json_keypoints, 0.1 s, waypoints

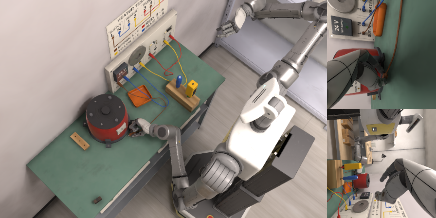R 438 -397 372, 61 54 -57, -45 84 32, 19, tips 15 26 134, 17 76 135, 7 47 80, -10 43 71. L 546 179 17, 37 61 -71, -88 47 -5, 0, tips 16 -38 134, 21 -61 136, 7 -47 73, -11 -44 65. Base. Camera 135 641 1755, 19 -36 -92, -81 -58 6
{"right": {"points": [364.8, -462.3, 440.5, 446.8, -413.2, 365.4, 429.5, -380.6, 377.9], "thumb": [14.6, 26.1, 133.7], "index": [16.6, 75.5, 135.2], "middle": [7.2, 46.8, 79.7], "ring": [-10.4, 43.2, 71.1]}, "left": {"points": [502.5, 106.6, 101.8, 537.7, 184.0, 16.6, 555.3, 174.6, 17.6], "thumb": [16.4, -37.7, 134.2], "index": [21.0, -60.6, 135.9], "middle": [7.0, -47.0, 73.5], "ring": [-10.6, -43.8, 64.7]}, "base": [0.0, 0.0, 0.000]}

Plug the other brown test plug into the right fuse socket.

{"right": {"points": [365.2, -461.8, 440.2, 447.6, -413.6, 364.9, 430.4, -380.6, 377.4], "thumb": [14.1, 26.3, 133.6], "index": [15.8, 75.1, 135.0], "middle": [7.1, 46.9, 79.9], "ring": [-10.4, 43.2, 71.2]}, "left": {"points": [502.3, 106.5, 99.9, 537.1, 183.8, 14.4, 554.7, 174.3, 15.3], "thumb": [19.4, -64.9, 123.2], "index": [22.3, -34.4, 122.9], "middle": [7.1, -47.0, 69.6], "ring": [-10.7, -45.4, 60.7]}, "base": [0.4, -0.1, 0.000]}
